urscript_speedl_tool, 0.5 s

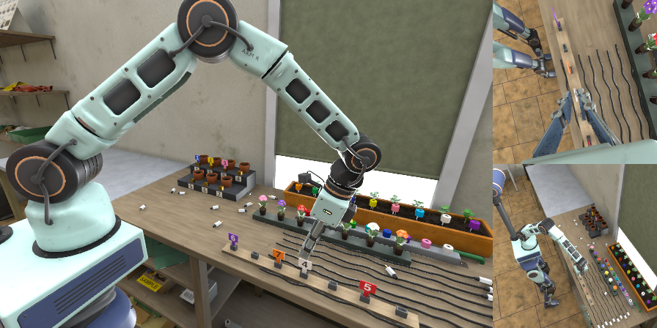R 153 407 482, -24 96 14, 49 -1 87, 16. Base. Camera 516, 0 35 94, 100 1 0

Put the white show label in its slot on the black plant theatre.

speedl(in_tool([-0.015, 0.001, 0.040, 0.00, 0.00, 0.00]), a=5)
rq_move(225)
set_base([0.000, 0.000, 0.000])
